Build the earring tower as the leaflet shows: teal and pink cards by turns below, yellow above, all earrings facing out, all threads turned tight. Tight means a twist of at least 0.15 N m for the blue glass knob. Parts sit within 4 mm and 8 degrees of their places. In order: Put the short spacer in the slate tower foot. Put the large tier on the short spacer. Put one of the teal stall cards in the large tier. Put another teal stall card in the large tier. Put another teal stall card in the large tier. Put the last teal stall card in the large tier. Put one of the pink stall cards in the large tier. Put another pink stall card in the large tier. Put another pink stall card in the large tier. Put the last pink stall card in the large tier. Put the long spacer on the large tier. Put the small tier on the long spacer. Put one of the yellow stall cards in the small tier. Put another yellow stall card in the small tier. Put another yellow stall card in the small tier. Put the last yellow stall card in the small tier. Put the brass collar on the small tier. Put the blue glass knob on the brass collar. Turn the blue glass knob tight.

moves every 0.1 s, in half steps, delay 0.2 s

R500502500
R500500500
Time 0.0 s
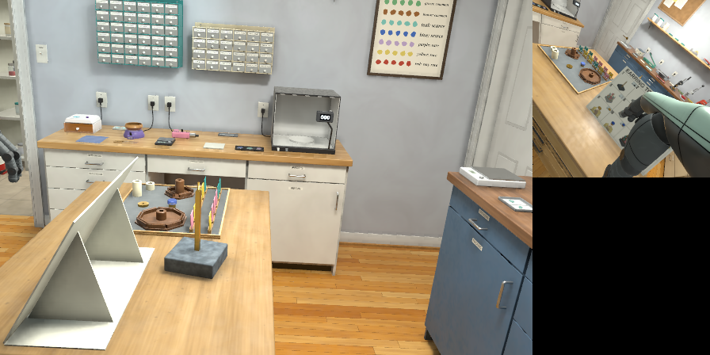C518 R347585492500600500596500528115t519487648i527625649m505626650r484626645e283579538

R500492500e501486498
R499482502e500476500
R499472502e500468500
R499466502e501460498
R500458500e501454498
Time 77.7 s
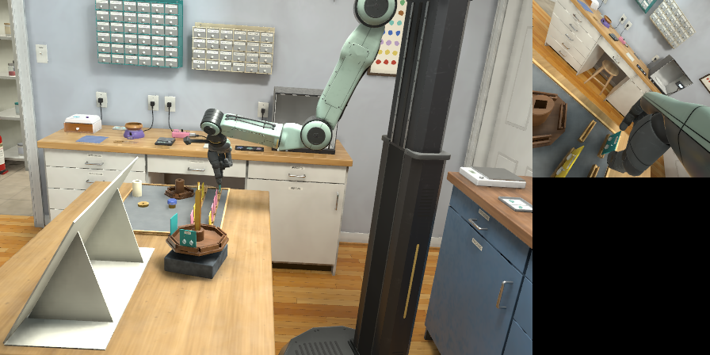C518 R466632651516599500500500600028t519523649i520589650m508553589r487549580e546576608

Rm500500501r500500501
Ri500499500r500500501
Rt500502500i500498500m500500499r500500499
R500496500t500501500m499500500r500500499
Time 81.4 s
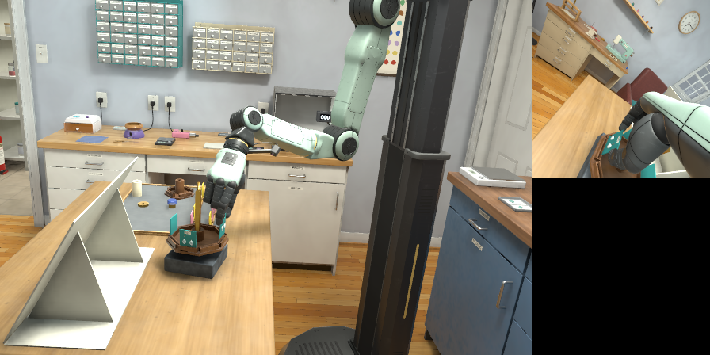C518 R480612516485599491478488403022t519527649i519586651m508552587r487549578e562579594

R501508503
R501510503497500501500
R500508500
R500506500
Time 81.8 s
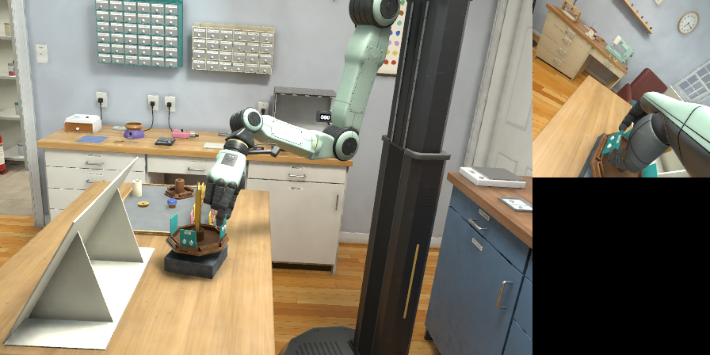C518 R480613516486599490478488403022t519527649i519586651m508552587r487549579e562579594

R501504503
R501504503503500499500
R502502501504500498500
R499500497508500498500
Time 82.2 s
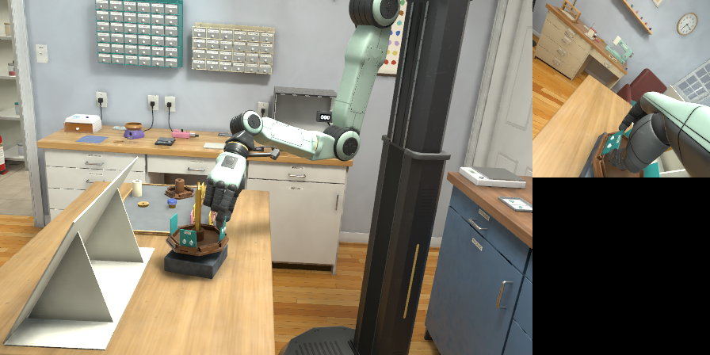C518 R480615517485598489478486403022t519527649i519586651m508552587r487549579e563579595

R497502493511500498500
R498504489512500496500
R500506490512500496500
R499506494508500498500
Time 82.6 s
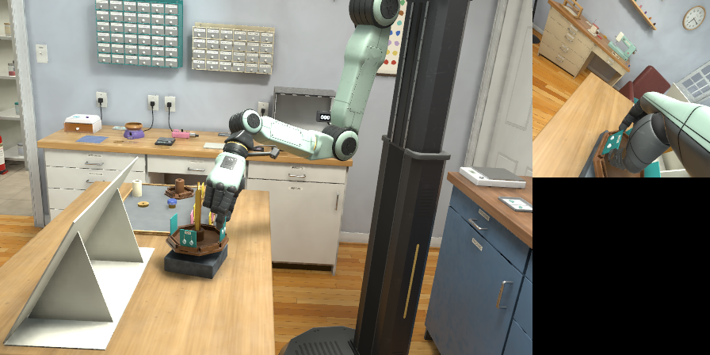C518 R480615517486599494478491403022t519527649i519586651m508552587r487549579e561579593

R500508500
R500506500
hold
hold
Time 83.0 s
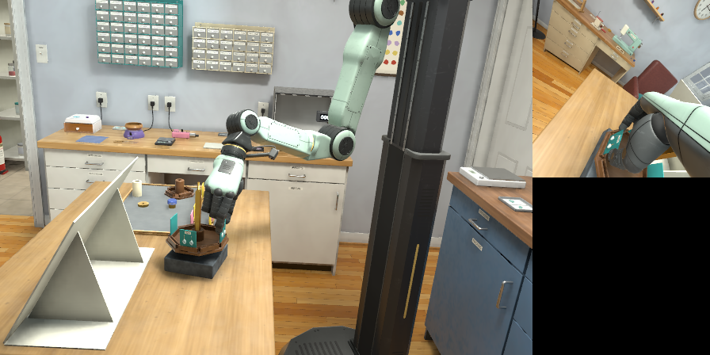C518 R480617515489599502478499402022t519527649i519586651m508552587r487549579e559578591

hold
Rt500501500i500499500
Rt500499500i500499500
Ri500501500
Rt500499500
Rt500499500i500502500
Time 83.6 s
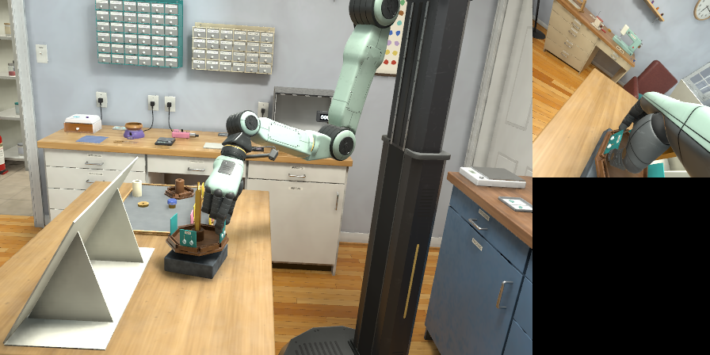C518 R480617515489599501478499402023t519527649i519586651m508552587r487549579e559578591

Rt500498500
Rt500496500i500503500m500500501
Rt500497500r500500501
Ri500501499m500500501
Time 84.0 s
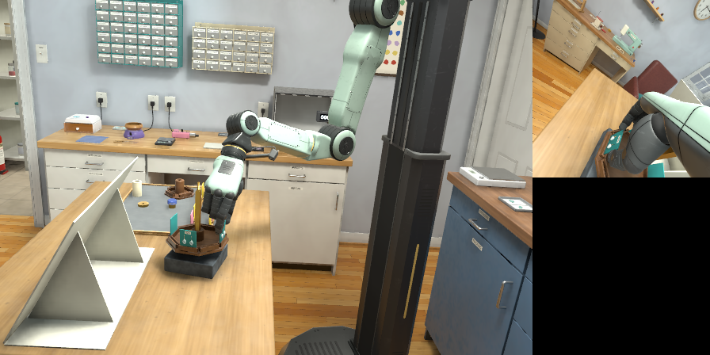C518 R480617515489599501478499402026t519525649i520588651m508552588r487549579e559578591

Ri500499499m500500501
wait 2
R500488500
R501468503
R503464524499496504500
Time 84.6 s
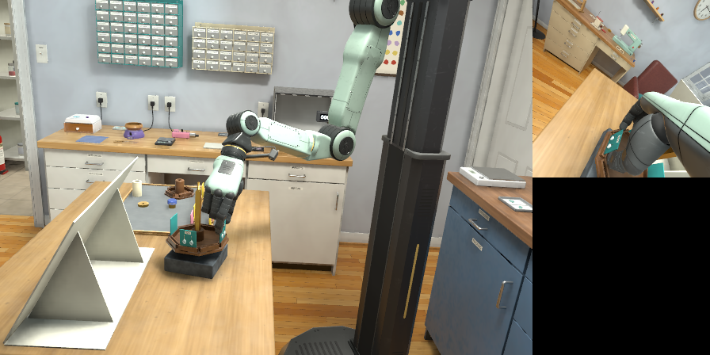C518 R480617515489599501478499402029t519523649i520589650m508552589r487549580e559578591

R505476559498488511500
R502494593497486512500
R490510617496486509500
R477522625498486506500
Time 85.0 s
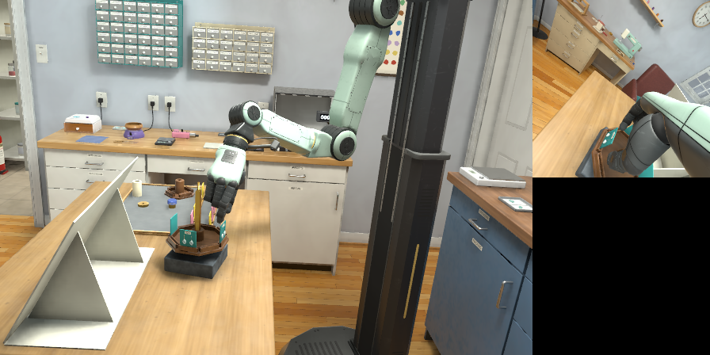C518 R480611521484599500482497402029t519523649i520589650m508552589r487549580e561579594

R464526623499488502500
R457526623502492497500
R450524623503494495500
R445522622505494493500
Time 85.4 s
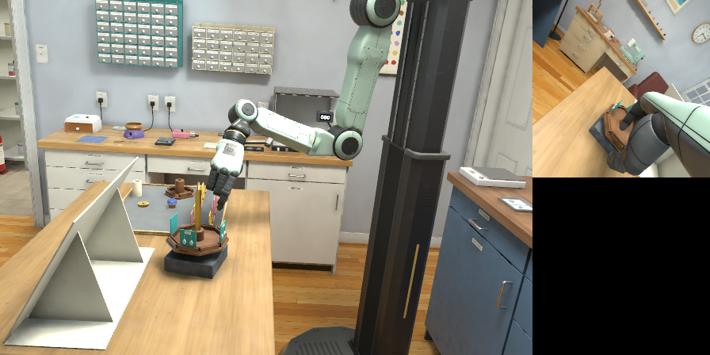C518 R476614548479598494493493401029t519523649i520589650m508552589r487549580e566580601

R441520625506496492500
R441518622507496490500
R443516619508496488500
R449518606507498490500
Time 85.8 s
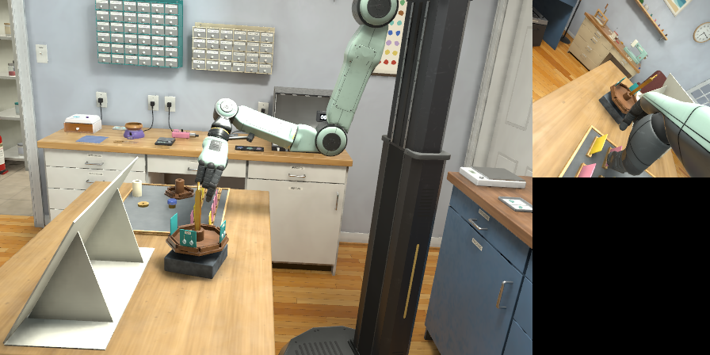C518 R464619575483598495497494400029t519523649i520589650m508552589r487549580e554578605

R460522584506500492500
R475526558506498495500
R488530528
R497526508
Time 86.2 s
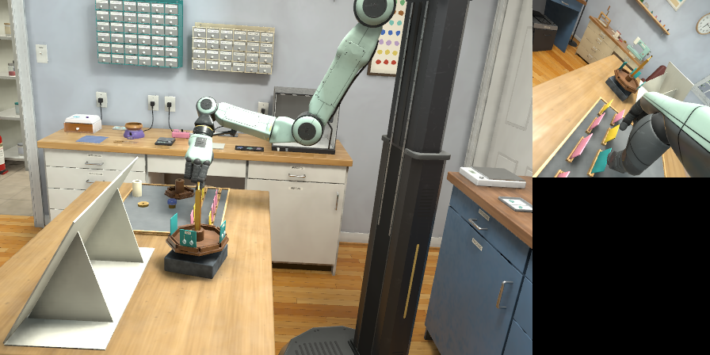C518 R454623598491600498499497400029t519523649i520589650m508552589r487549580e538572612

R500514500
hold
hold
hold
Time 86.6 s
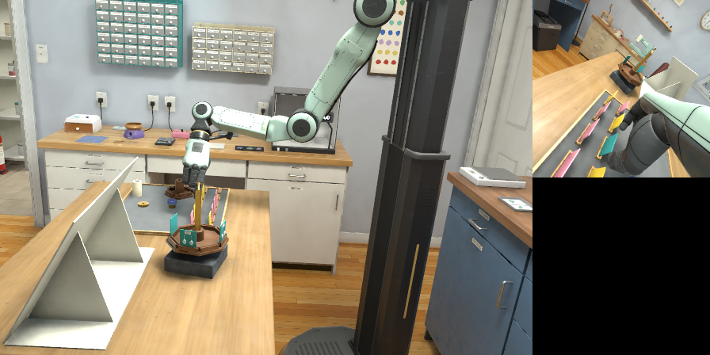C518 R452629601492600499500499400029t519523649i520589650m508552589r487549580e535571613

hold
R501512498
R501524498
R500524500
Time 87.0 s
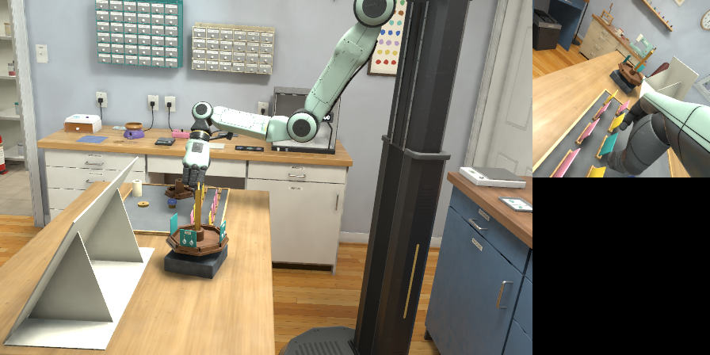C518 R452629602492600499500499400029t519523649i520589650m508552589r487549580e535571613

R500518500t500503499
R500510500t500505499i500496500
Rt500504500
Ri500496500
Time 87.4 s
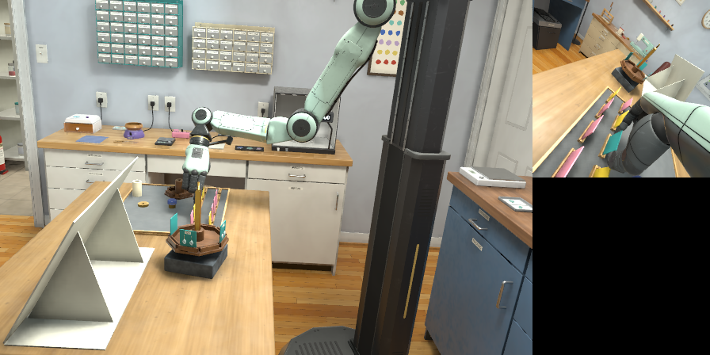C518 R452633601492600499500499400028t519523649i520589650m508552589r487549580e535571613

Ri500499500m500500499r500500499
Rm500500498r500500498
R500498500t500503500i500499500
R500482500t500503499m500500498r500500498
R501462498500504500500i500498500
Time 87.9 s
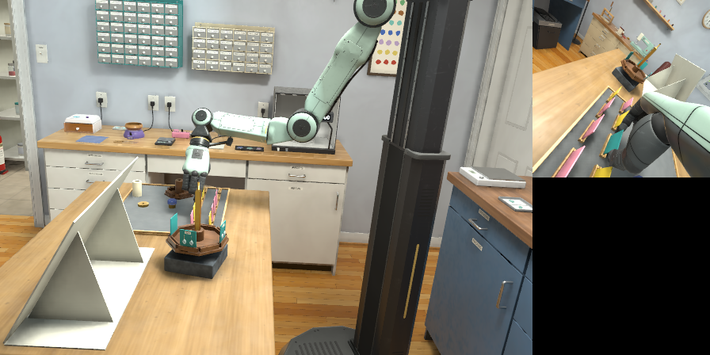C518 R452634601492600500500500400023t519526649i520586650m508552588r487549579e535571613

R508444488500518500500i500497500
R517436475500532500500
R522448457499546502500
R526464440497558501500
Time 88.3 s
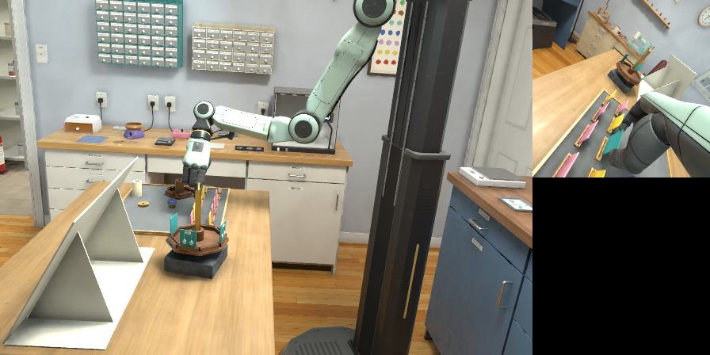C518 R453626600492600500494500400022t519528648i520586650m508552586r487549577e538573612

R526474430497562501500
R521482430498558503500
R519488430498554503500
R516490431497552505500
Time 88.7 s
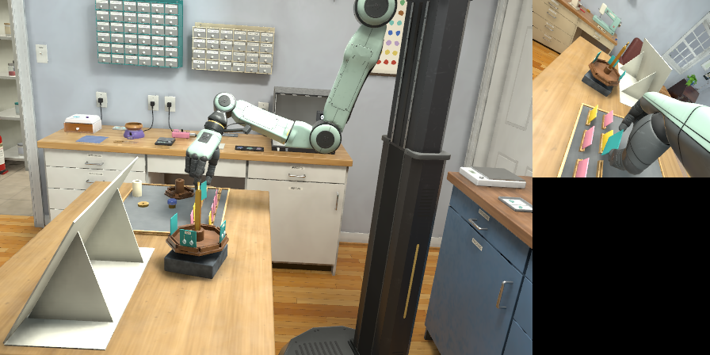C518 R458617589492600503454499411022t519527648i520586650m508552586r487549577e555578606

R515490433497548505500
R512492436498542506500
R511494437499542504500
R510492436499542504500
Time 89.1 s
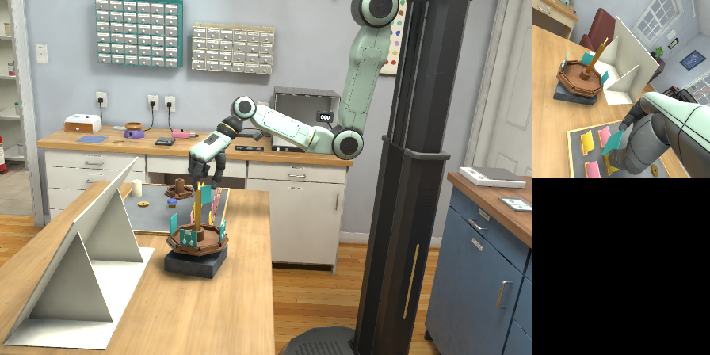C518 R462614573491600505423496437022t519527648i520586650m508552586r487549577e569581603

R511492435499540504500
R511490435499540504500
R510490436499542504500
R509490434499542504500
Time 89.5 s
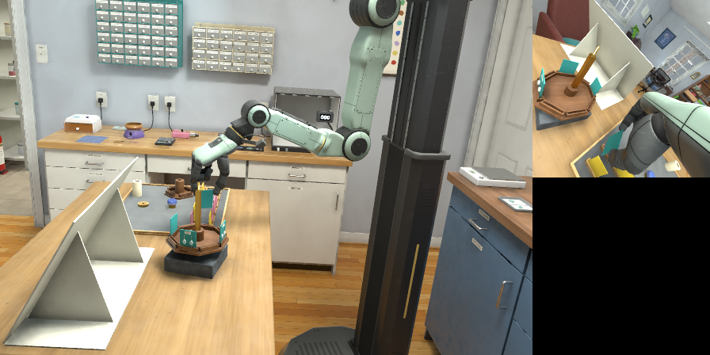C518 R464612559490599508407493464022t519527648i520586650m508552586r487549577e573581602

R510488429501546506500
R510490429502546504500
R509494438501540503500
R508502457502530501500
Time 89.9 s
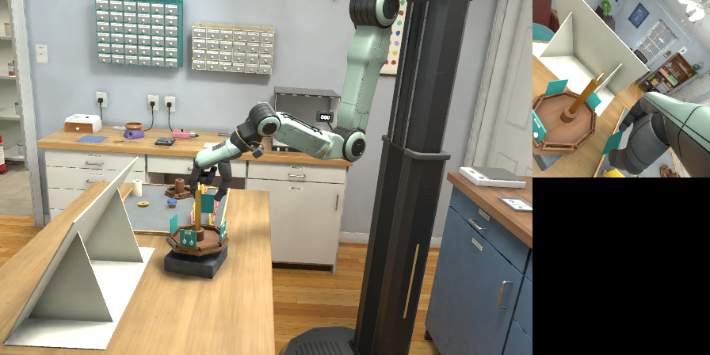C518 R467610545489599511401490498022t519527648i520586650m508552586r487549577e567580595

R505514479500516500500
R502518494500506500500
R500510500
hold
